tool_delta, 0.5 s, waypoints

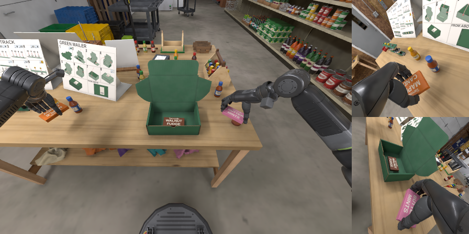R 245 408 381, -1 100 -1, -71 0 70, 87, tips 15 -10 124, 21 91 125, 5 92 125, -13 94 122, -28 88 109. L -555 424 422, 0 100 1, 87 1 -50, 51, tips 15 -12 124, 21 -78 125, 4 -78 125, -13 -78 121, -28 -73 109. Base. Head 0 46. Camera 1381, 0 75 67, 100 0 0

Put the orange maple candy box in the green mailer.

R500500500500500500485t500515503i499490500m500495500r500499500l500501500 L593675487502502563485t501482497i500510499m500506499r500502500l500500500 B500500500
